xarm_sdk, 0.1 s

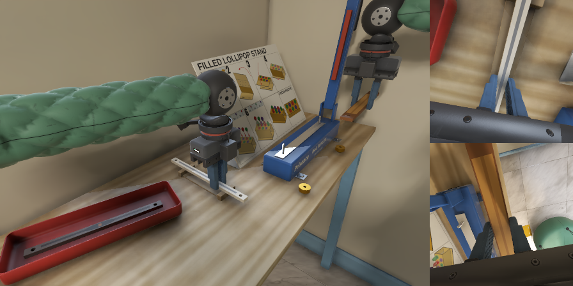R 876 -268 140, 0 0 -100, -77 -64 0, 27. L 758 145 27, 0 0 -100, 62 -78 0, 15. Camera 304 197 369, 88 -10 -47, -13 -99 -5
right.set_servo_cartesian([876.2, -268.4, 140.3, -179.8, 0.0, -50.1])
right.set_gripper_position(208)
left.set_servo_cartesian([758.4, 144.5, 27.0, -179.7, -0.1, 38.6])
left.set_gripper_position(116)

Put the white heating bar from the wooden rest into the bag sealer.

right.set_servo_cartesian([876.1, -268.5, 140.5, -179.8, 0.0, -50.1])
right.set_gripper_position(0)
left.set_servo_cartesian([758.4, 144.1, 31.3, -179.8, -0.1, 38.6])
left.set_gripper_position(0)
